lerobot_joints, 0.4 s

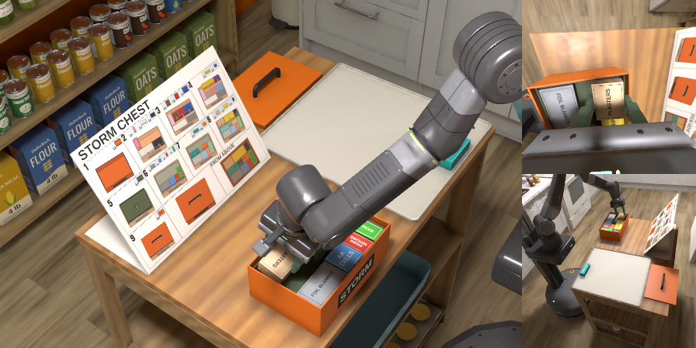R joints -55 46 80 -18 48 -23, 480 406 121, 25 -4 -97, 97 0 25, 54. Torso joints 505. Camera -40 1092 1215, 44 -54 -71, -80 -60 -4
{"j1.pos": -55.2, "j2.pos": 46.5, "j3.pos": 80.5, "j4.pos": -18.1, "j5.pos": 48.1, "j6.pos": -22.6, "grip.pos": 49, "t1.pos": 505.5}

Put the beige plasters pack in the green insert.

{"j1.pos": -55.0, "j2.pos": 48.4, "j3.pos": 80.7, "j4.pos": -18.7, "j5.pos": 46.2, "j6.pos": -22.0, "grip.pos": 62, "t1.pos": 505.6}
